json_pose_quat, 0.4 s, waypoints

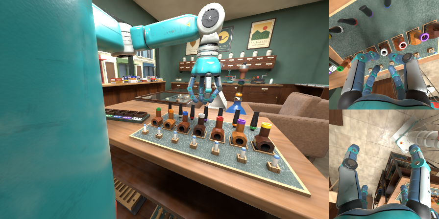R 341 -299 1128, 0 0 -100, 0 100 0, 126, tips 0 -73 123, 72 0 123, 0 72 123, -72 0 123. L 425 319 993, 0 -1 -100, 80 -60 1, 31, tips 0 22 123, 22 0 123, 0 -22 123, -22 0 123. Base. Head 58 16. Camera 126 80 1065, 50 82 -28, 85 -53 0
{"right": {"position": [0.341, -0.299, 1.128], "rotation": [0.002, 0.001, -1.000, -0.002], "gripper": 0.126, "thumb": [0.000, -0.073, 0.123], "index": [0.072, 0.000, 0.123], "middle": [0.000, 0.072, 0.123], "ring": [-0.072, 0.000, 0.123]}, "left": {"position": [0.425, 0.319, 0.993], "rotation": [0.004, 0.896, 0.445, -0.001], "gripper": 0.031, "thumb": [0.000, 0.022, 0.123], "index": [0.022, 0.000, 0.123], "middle": [0.000, -0.022, 0.123], "ring": [-0.022, 0.000, 0.123]}, "base": [0.000, 0.000, 0.000], "head": [1.018, 0.287]}

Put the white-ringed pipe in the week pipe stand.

{"left": {"position": [0.425, 0.319, 0.931], "rotation": [0.001, 0.894, 0.448, 0.000], "thumb": [0.000, 0.023, 0.124], "index": [0.022, 0.000, 0.124], "middle": [0.000, -0.022, 0.124], "ring": [-0.022, 0.000, 0.124]}, "base": [0.000, 0.000, -0.001]}
